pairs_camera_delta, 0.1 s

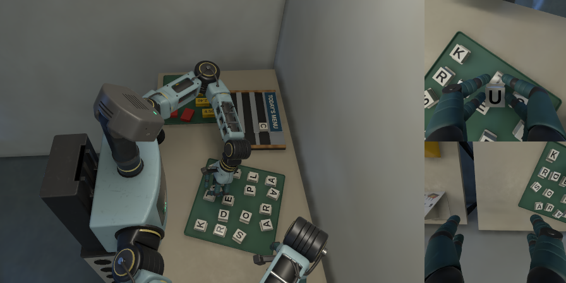R 181 324 834, 0 60 80, -8 -80 60, 112, tips 19 -66 131, 19 66 131, -19 66 131, -19 -66 131. L 2 171 1226, -36 66 66, -32 -75 57, 17, tips 19 18 129, 19 -15 128, -19 -24 131, -19 24 131. Base. Camera 1162, 0 -60 -80

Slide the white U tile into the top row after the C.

R: position x=+0 y=+0 z=+0 rotation rx=-0.1 ry=+0.1 rz=+0.0 thumb thumb_x=+0 thumb_y=+0 thumb_z=+0 index index_x=+0 index_y=+0 index_z=+0 middle middle_x=+0 middle_y=+0 middle_z=+0 ring ring_x=+0 ring_y=+0 ring_z=+0 | L: position x=+35 y=-33 z=+24 rotation rx=+0.1 ry=-13.3 rz=-17.5 grip=-1 thumb thumb_x=+0 thumb_y=+0 thumb_z=+0 index index_x=+0 index_y=+1 index_z=+1 middle middle_x=+0 middle_y=+9 middle_z=-2 ring ring_x=+0 ring_y=-9 ring_z=-3 | base forward=+0 left=+0 turn_left=+0.0
